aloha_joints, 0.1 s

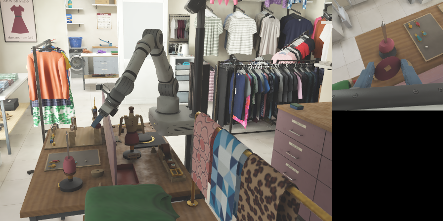R joints -54 35 91 -47 53 -76, 527 426 338, 57 -21 -79, -34 -94 0, 53. Torso joints 607. Base. Camera 565 1736 786, -26 -92 -29, -96 27 2
[-0.948, 0.610, 1.594, -0.824, 0.925, -1.335, 0.48, 0.607, 0.000, 0.000, 0.000]

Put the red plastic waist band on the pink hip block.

[-0.836, 0.686, 1.445, -0.688, 0.951, -1.483, 0.39, 0.608, 0.000, 0.000, 0.000]
